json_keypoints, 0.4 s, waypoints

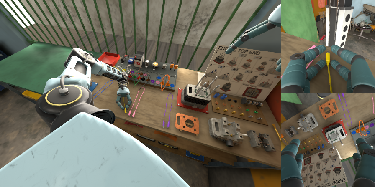R 548 -25 1226, 0 0 -100, 0 100 0, 112, tips 19 -66 131, 19 66 131, -19 66 131, -19 -66 131. L 253 324 847, -60 -75 -27, -78 62 0, 10, tips 19 13 131, 19 -13 131, -19 -13 131, -19 13 131. Base. Head 43 54. Camera 108 52 1397, 43 40 -81, 68 -74 0
{"right": {"points": [548.3, -24.3, 1346.2, 548.2, -90.4, 1226.3, 548.1, 41.3, 1226.1], "thumb": [18.6, -65.8, 131.2], "index": [18.6, 65.7, 131.2], "middle": [-18.6, 65.7, 131.2], "ring": [-18.6, -65.7, 131.2]}, "left": {"points": [325.4, 414.0, 879.2, 241.5, 333.2, 846.9, 265.0, 314.4, 846.8], "thumb": [18.5, 13.2, 130.7], "index": [18.6, -13.0, 131.0], "middle": [-18.6, -13.1, 130.9], "ring": [-18.6, 13.3, 130.8]}, "base": [0.0, 0.0, 0.000], "head": [0.744, 0.938]}

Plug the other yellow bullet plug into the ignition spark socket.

{"right": {"points": [547.9, -24.4, 1346.2, 547.6, -90.5, 1226.4, 547.6, 41.2, 1226.1]}, "left": {"points": [324.7, 414.1, 877.2, 244.1, 330.3, 845.6, 260.7, 317.0, 845.6], "thumb": [18.5, 9.2, 130.7], "index": [18.6, -8.1, 131.0], "middle": [-18.6, -8.9, 130.8], "ring": [-18.6, 9.3, 130.8]}, "base": [0.0, -0.1, 0.000]}
